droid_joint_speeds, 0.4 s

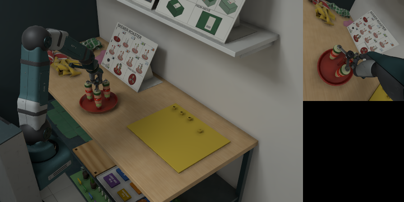R joints -16 12 119 20 0, 523 147 160, -13 -4 -99, 95 27 -14, 0, tips 33 78 94, 26 113 120, 5 40 64. Torso joints 659. Base. Camera -461 -942 1081, 66 49 -57, 60 -80 0

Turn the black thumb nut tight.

[-0.03, -0.11, -0.10, 0.20, 0.01, 1.00, 0.000, 0.000, 0.000, 0.006, -0.001, -0.001, 0.000, 0.000, 0.000, 0.000, 0.000, 0.000, 0.000]
